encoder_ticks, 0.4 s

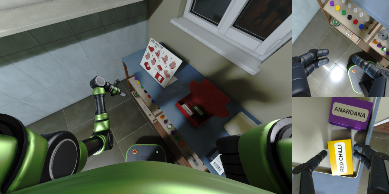R joints 89 37 45 36 -104 40, 181 -793 27, 18 -16 -97, -67 -74 -1, 66, tips 0 -42 145, 12 41 146, -12 41 147. L joints 11 8 105 45 -112 66, 550 216 131, 36 -9 -93, -38 -92 -6, 52, tips 0 36 133, 12 -34 134, -12 -34 134. Torso joints 667. Base. Camera 99 -2 856, 50 1 -87, 1 -100 0
3060,2466,2560,2463,869,2500,66,0,-42,145,12,41,146,-12,41,147,2176,2144,3237,2563,770,2797,52,0,36,133,12,-34,134,-12,-34,134,667,0,0,2048

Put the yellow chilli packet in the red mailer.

3060,2465,2563,2463,867,2501,56,0,-37,145,12,36,146,-12,36,147,2176,2144,3237,2563,770,2797,52,0,35,133,12,-35,134,-12,-34,134,667,0,0,2048
